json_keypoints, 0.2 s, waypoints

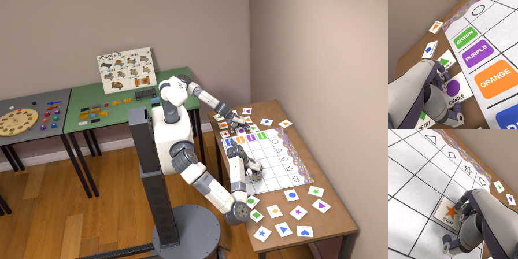R 425 -100 26, -7 0 -100, 100 0 -7, 38, tips 15 10 115, 15 83 116, 6 43 72, -10 41 64, -21 40 58. L 465 301 0, 0 0 -100, -100 -1 0, 34, tips 15 -14 110, 15 -82 111, 6 -43 72, -10 -40 64, -22 -39 58. Base. Camera 47 -1416 1474, 6 78 -63, 98 -16 -11
{"right": {"points": [433.0, -100.1, 145.9, 395.6, -100.1, 28.2, 453.9, -99.9, 24.2], "thumb": [15.0, 10.0, 115.1], "index": [14.9, 83.4, 115.7], "middle": [6.1, 43.4, 72.4], "ring": [-9.6, 40.8, 64.0], "little": [-21.4, 39.9, 58.1]}, "left": {"points": [465.5, 301.6, 120.4, 438.3, 301.0, 0.4, 492.5, 301.6, 0.4], "thumb": [15.1, -13.6, 110.2], "index": [14.9, -82.1, 111.0], "middle": [6.2, -43.4, 72.2], "ring": [-9.6, -40.1, 64.1], "little": [-21.5, -39.1, 58.0]}, "base": [0.0, 0.0, 0.000]}

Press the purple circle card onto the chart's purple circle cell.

{"right": {"points": [423.3, -98.7, 142.4, 379.8, -99.1, 26.8, 437.9, -98.9, 19.8], "thumb": [14.9, 9.9, 115.0], "index": [15.0, 83.5, 115.3], "middle": [6.1, 43.5, 73.6], "ring": [-9.6, 40.8, 65.4], "little": [-21.4, 38.9, 59.1]}, "left": {"points": [464.5, 301.4, 119.4, 437.3, 300.9, -0.3, 489.2, 301.5, -0.8], "thumb": [15.4, -14.7, 110.0], "index": [15.0, -80.3, 111.1], "middle": [6.2, -43.4, 71.0], "ring": [-9.6, -41.2, 62.8], "little": [-21.5, -39.1, 56.7]}, "base": [-0.2, 0.0, 0.000]}
